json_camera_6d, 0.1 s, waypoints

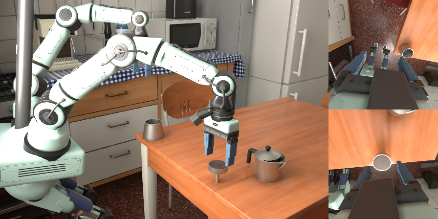R 165 139 938, 0 94 33, 60 27 -75, 75. L -98 -167 1375, 0 94 33, 56 27 -78, 94. Camera 1291, 0 -94 -33
{"right": {"position": [0.165, 0.139, 0.938], "rotation": [0.798, -0.196, 0.570, 0.602, 0.266, -0.753], "gripper": 0.075}, "left": {"position": [-0.098, -0.167, 1.375], "rotation": [0.828, -0.188, 0.529, 0.561, 0.270, -0.783], "gripper": 0.094}}

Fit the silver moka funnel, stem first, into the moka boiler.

{"right": {"position": [0.165, 0.158, 0.951], "rotation": [0.805, -0.201, 0.558, 0.593, 0.264, -0.760], "gripper": 0.075}, "left": {"position": [-0.098, -0.167, 1.375], "rotation": [0.828, -0.188, 0.529, 0.561, 0.270, -0.783], "gripper": 0.094}}
